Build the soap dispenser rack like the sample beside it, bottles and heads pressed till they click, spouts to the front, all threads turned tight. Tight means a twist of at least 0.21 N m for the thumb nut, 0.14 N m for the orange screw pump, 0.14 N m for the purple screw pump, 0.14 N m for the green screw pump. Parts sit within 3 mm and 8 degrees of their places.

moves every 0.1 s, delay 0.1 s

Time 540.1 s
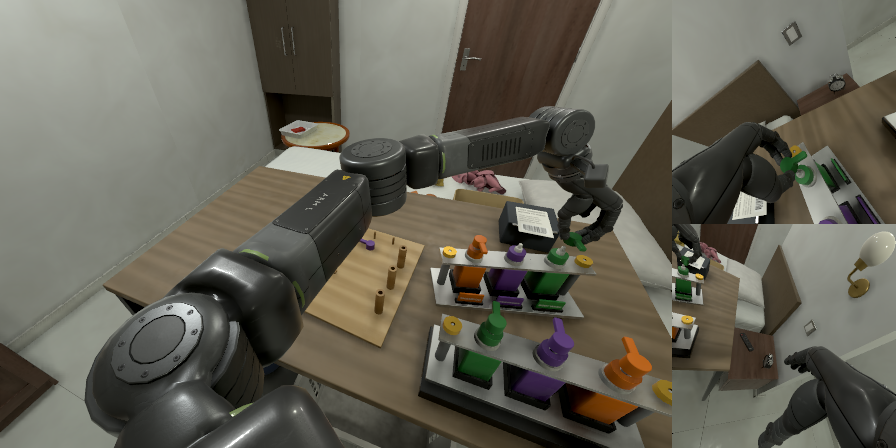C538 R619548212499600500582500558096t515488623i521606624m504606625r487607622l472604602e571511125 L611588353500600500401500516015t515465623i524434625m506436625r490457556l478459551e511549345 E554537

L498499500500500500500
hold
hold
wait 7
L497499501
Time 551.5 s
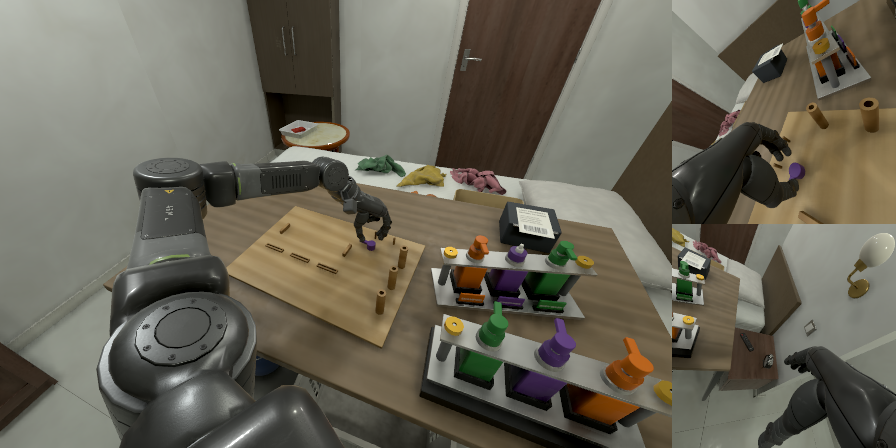C538 R619548212500600500582500558096t515488623i521606624m504606625r487607622l472604602e571511125 L519619392500600500403500475034t515477624i524429625m506429625r490460566l478461560e431555349 E554537

hold
L501499499
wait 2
L500503500500499500500
L499507501500498500500
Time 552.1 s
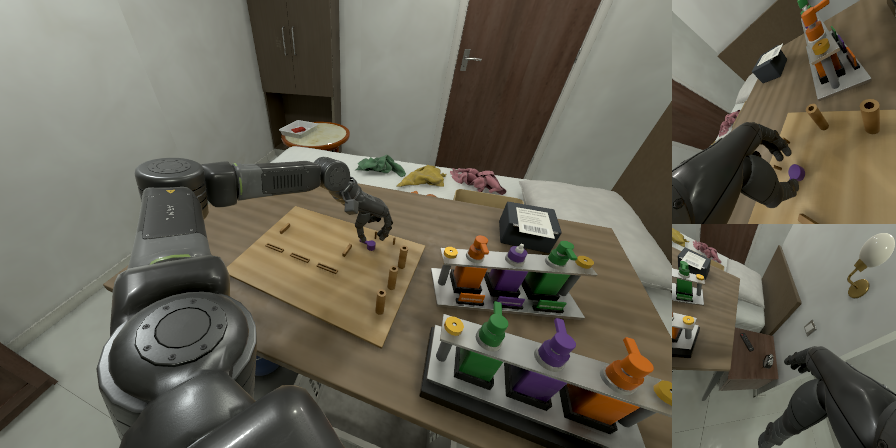C538 R619548212500600500582500558096t515488623i521606624m504606625r487607622l472604602e571511125 L520619392500600500403500475034t515477624i524429625m506429625r490460566l478461560e431555349 E554537

L499511500
L500513500t500496500i500503500m500503500
L501511500t500495499m500502499l501499499
L501507500t501486497i499507499m500506498r500499498l501499498
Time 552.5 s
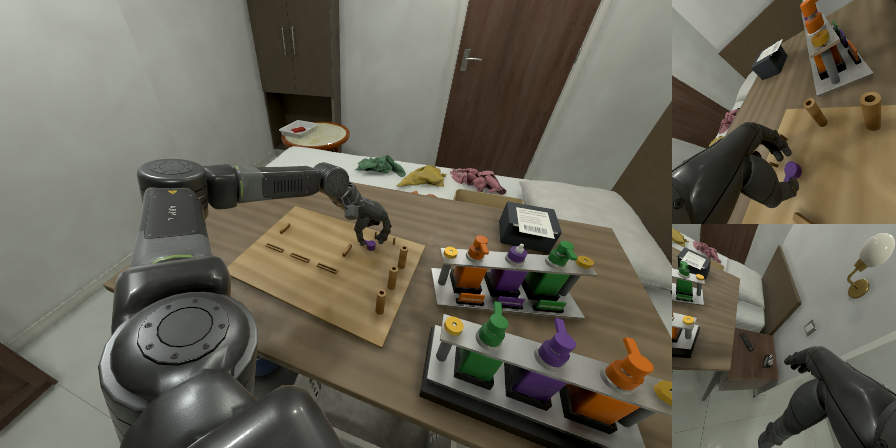C538 R619548212500600500582500558096t515488623i521606624m504606625r487607622l472604602e571511125 L520624392500600500404500473032t515477625i524430625m506429625r490460566l478461560e432556349 E554537

Lt500498500i499501500m500501500r500499500l501500500
Lt501491498i499505499m500505499r500500499l500500499
Lt501489497i499507498m500505499r500500497l500500497
Lt502481494i499511497m499510497l500500497
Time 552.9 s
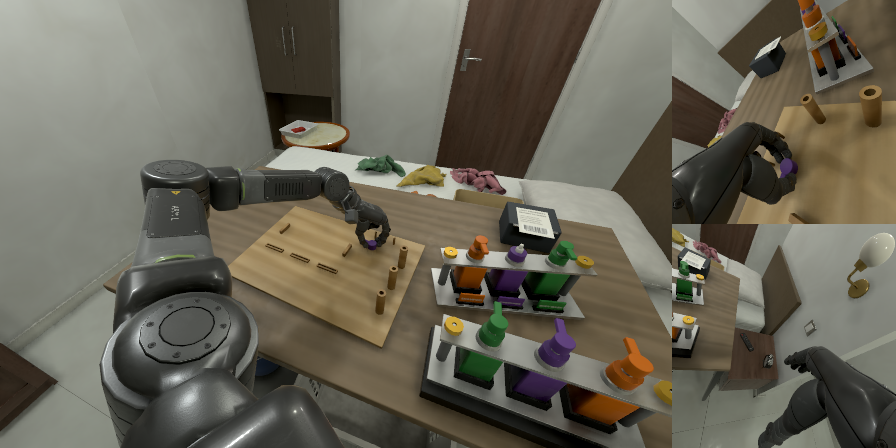C538 R619548212500600500582500558096t515488623i521606624m504606625r487607622l472604602e571511125 L520626392500600500404500473020t515469623i523434625m506433624r490459565l479461559e432556349 E554537

Lt502480493i499512497m499510497r500500497l501500497
Lt502480492i498512496r500500497l501499498
Lt502477491i498514496m500511496l501499498
Lm500512496r500500497l500500498
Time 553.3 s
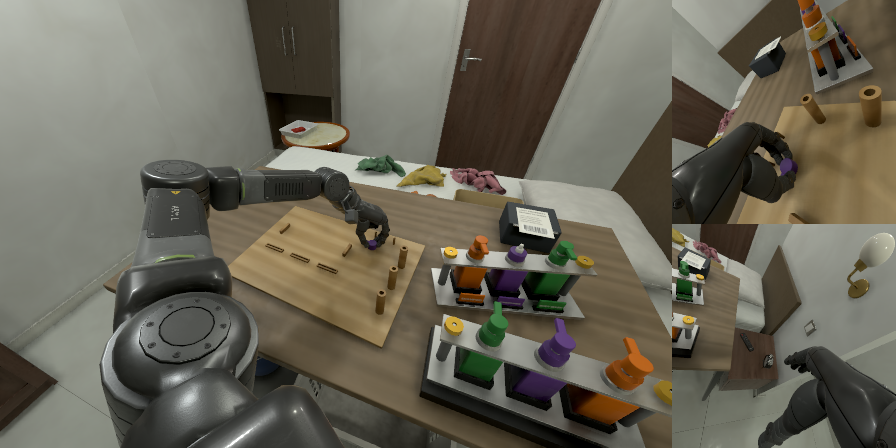C538 R619548212500600500582500558096t515488623i521606624m504606625r487607622l472604602e571511125 L520626392500600500404500473015t516466623i524436625m506436624r490460561l479460555e432556349 E554537

Lt502476490i498515495m500512495l500500498
Lt502475490r500499497l500500498
hold
hold
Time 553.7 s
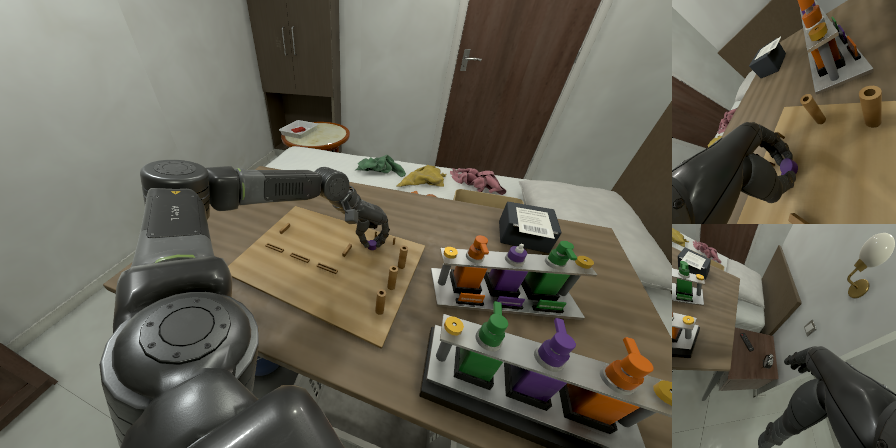C538 R619548212500600500582500558096t515488623i521606624m504606625r487607622l472604602e571511125 L520626392500600500404500473015t516466623i524437625m506437624r490459558l479460553e432556349 E554537

L500500500r499499499l500499499
hold
hold
L500493500r500499499l500499500
L500483500
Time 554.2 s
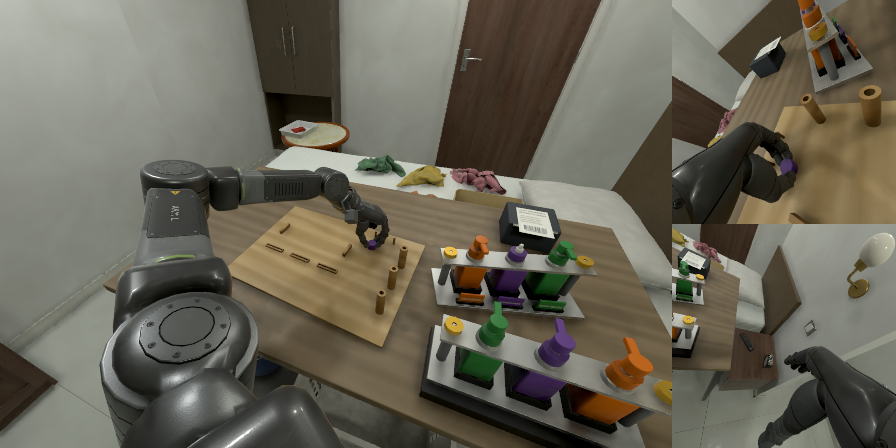C538 R619548212500600500582500558096t515488623i521606624m504606625r487607622l472604602e571511125 L519625392500600500404500473015t516466623i524437625m506437624r490458556l478459551e432556349 E554537

L501468500
L501457500
L501450500
L501446499
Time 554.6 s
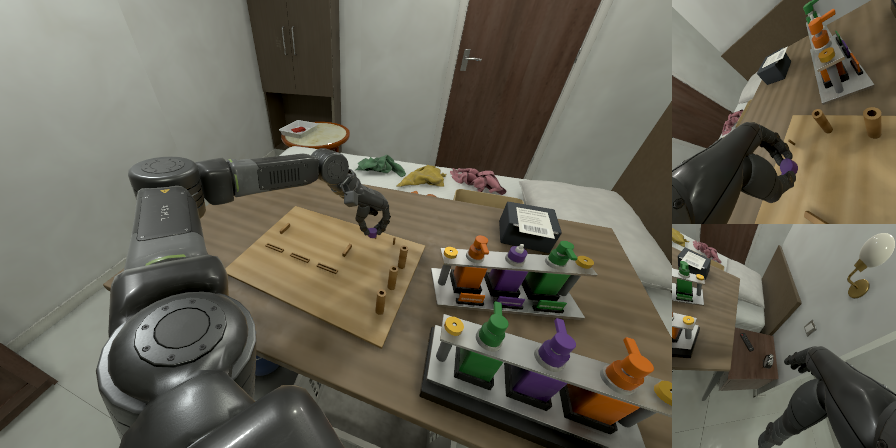C538 R619548212500600500582500558096t515488623i521606624m504606625r487607622l472604602e571511125 L519612393500600500404500473015t516466623i524437625m506437624r490457556l478458551e430555348 E554537

L501445499
L501446500
L501449500
L501453500
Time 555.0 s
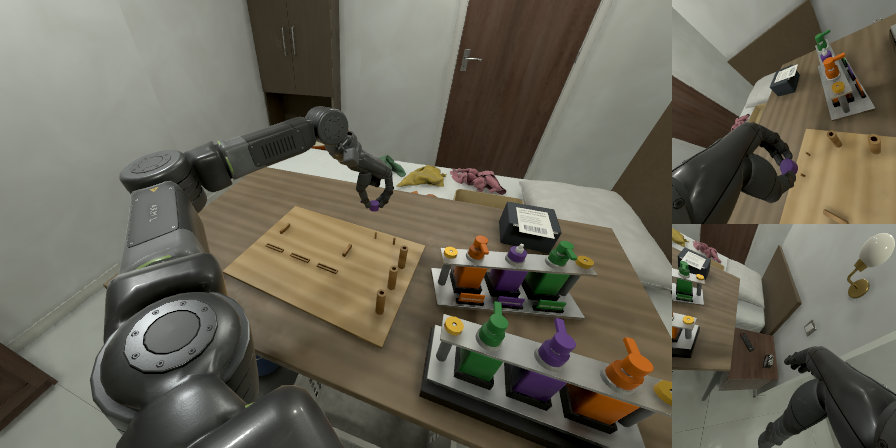C538 R619548212500600500582500558096t515488623i521606624m504606625r487607622l472604602e572511125 L519590392501600500404501473015t516466623i524437625m506437624r490457556l478458551e430552348 E554537

L501463500
L501475500e506494503
L501487500
L501495500
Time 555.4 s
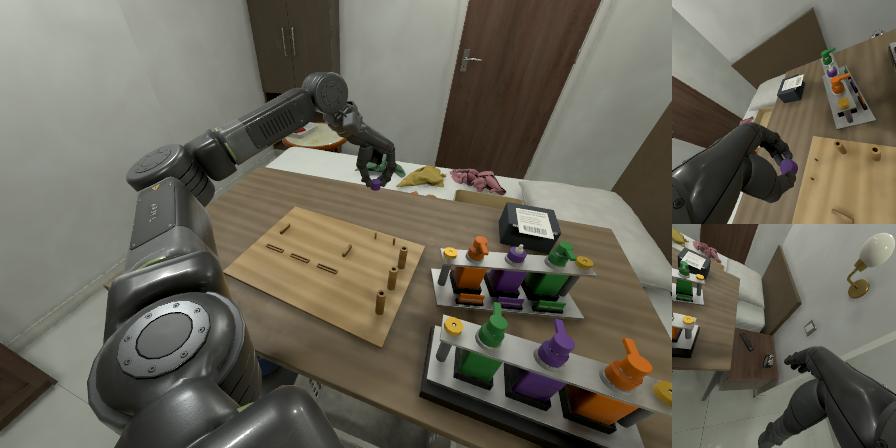C538 R619548213500600500582500558096t515488623i521606624m504606625r487607622l472604602e572512125 L519577393500600500404500473015t516466623i524437625m506437624r490457556l478458551e433552350 E554537

hold
hold
hold
B501498500
B502491500
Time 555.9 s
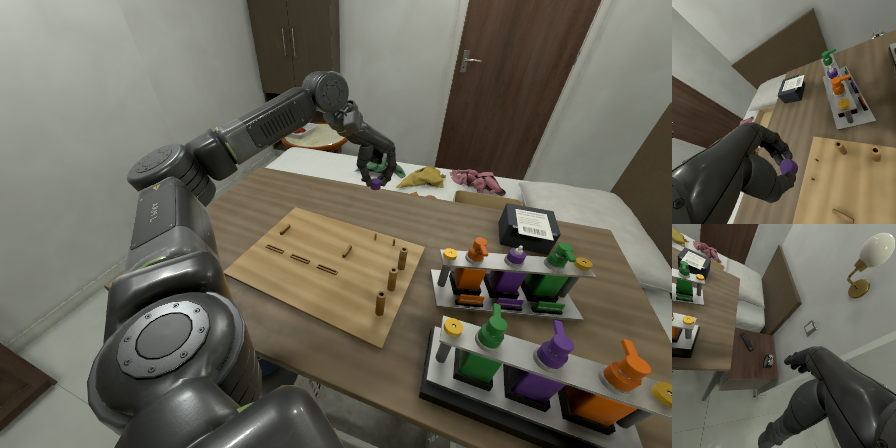C538 R619549213500600500582500558096t515488623i521606624m504606625r487607622l472604602e572511125 L520577393500600500404500473015t516466623i524437625m506437624r490457556l478458551e433551350 E554537

B505480501
B508469501
B511459501
B513451500
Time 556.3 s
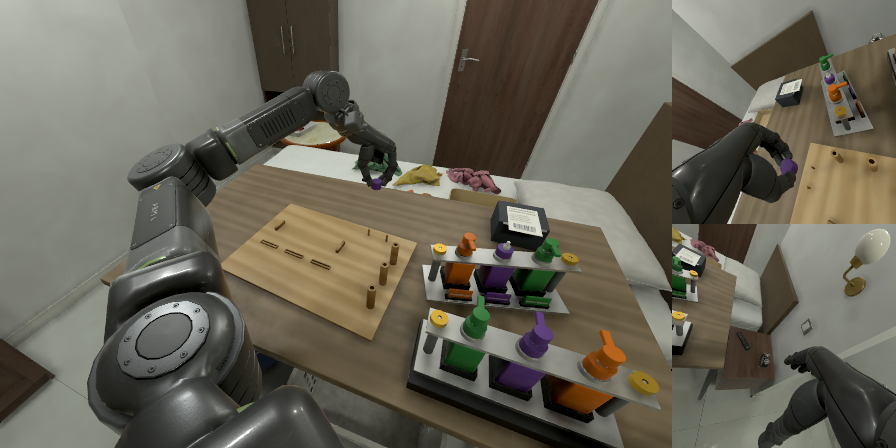C538 R620548212500600500582500558096t515488623i521606624m504606625r487607622l472604602e572512125 L520577392501600500404501473015t516466623i524437625m506437624r490457556l478458551e433551350 E554537

B515444501
B515441501
B516437501
B517436501
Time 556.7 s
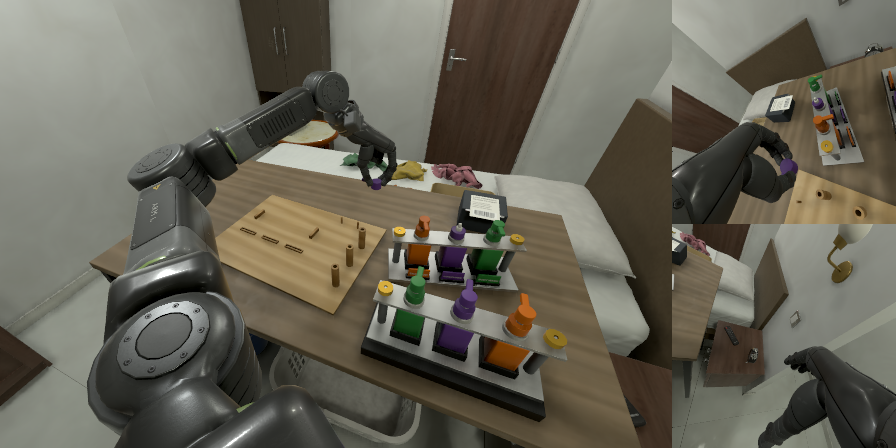C538 R620549212500600500582500558096t515488623i521606624m504606625r487607622l472604602e569512127 L520577392500600500404500473015t516466623i524437625m506437624r490457556l478458551e430551352 E554537

B517435501
B516438501
B516441501
B514446501
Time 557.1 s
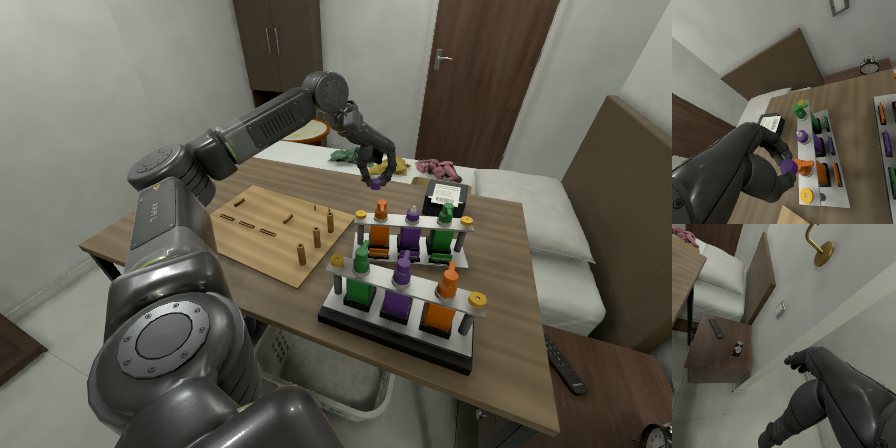C538 R619549213500600500582500558096t515488623i521606624m504606625r487607622l472604602e569511128 L519577393500600500404500473015t516466623i524437625m506437624r490457556l478458551e430551352 E554537

B512454501
B510463501
B508472501
B505482500
